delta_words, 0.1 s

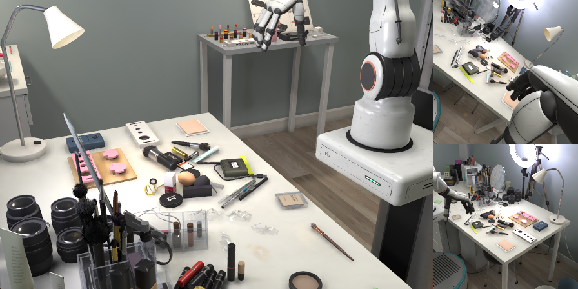R 223 371 1534, 0 100 0, -87 0 -49, 132, tips 21 -15 175, 28 148 177, 6 128 177, -18 137 174, -40 143 148. Base. Camera 1423, 0 44 90, 100 0 0

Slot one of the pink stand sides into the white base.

R right 0 tipaway 0 close 34i494500499m503435442r503422441l510418474
